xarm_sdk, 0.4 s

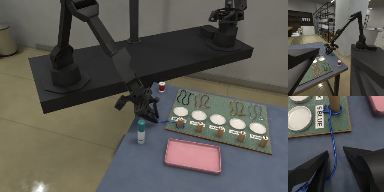R 449 -217 815, 33 39 -86, 80 -59 4, 30. L 241 202 1077, 25 -96 -9, -95 -23 -22, 66. Camera 1059 -593 1456, -71 38 -60, 45 89 2
right.set_servo_cartesian([449.3, -216.5, 815.0, 177.4, -30.9, 54.9])
right.set_gripper_position(386)
left.set_servo_cartesian([241.0, 201.9, 1077.3, -113.1, -76.1, -142.8])
left.set_gripper_position(850)

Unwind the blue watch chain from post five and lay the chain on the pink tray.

right.set_servo_cartesian([449.5, -216.4, 813.5, 177.4, -30.9, 54.7])
right.set_gripper_position(0)
left.set_servo_cartesian([241.1, 201.8, 1077.5, -113.0, -76.1, -142.9])
